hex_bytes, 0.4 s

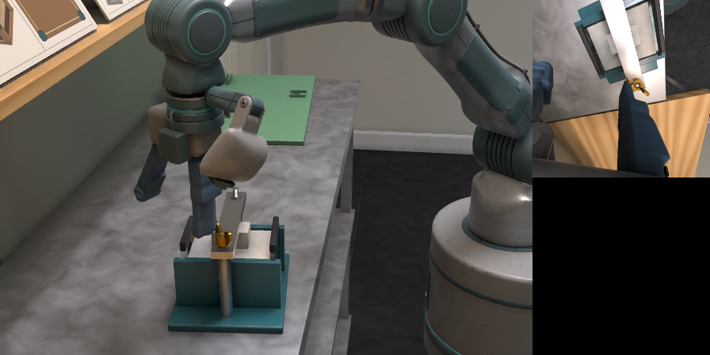R -90 429 820, 0 100 1, 77 0 -64, 90. Base. Camera 574, -1 41 91, 100 2 0

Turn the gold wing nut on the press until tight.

9BF93D7FB7F27F55F2000800800800
